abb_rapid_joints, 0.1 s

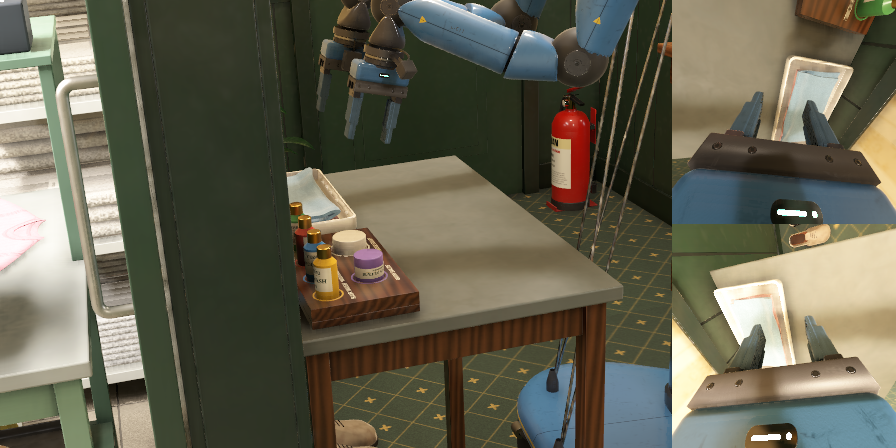R joints -7 17 97 0 -98 -91, 581 -154 160, 25 4 -97, -96 -13 -26, 56. L joints -21 17 97 -7 -100 -63, 552 62 162, 26 3 -97, 96 13 26, 56. Torso joints 756. Base. Camera 764 1792 649, -8 -93 -35, -99 11 -7
T_ROB_R: MoveAbsJ [-6.9,16.9,96.5,0.3,-98.5,-91.0], vmax, fine, tool0;
T_ROB_R: g_MoveTo 56.3;
T_ROB_L: MoveAbsJ [-21.3,16.5,97.3,-7.3,-100.5,-63.0], vmax, fine, tool0;
T_ROB_L: g_MoveTo 56.3;
Set_torso [756.3];
Set_base [0.0,0.0,0.0];

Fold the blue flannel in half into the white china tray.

Stop;
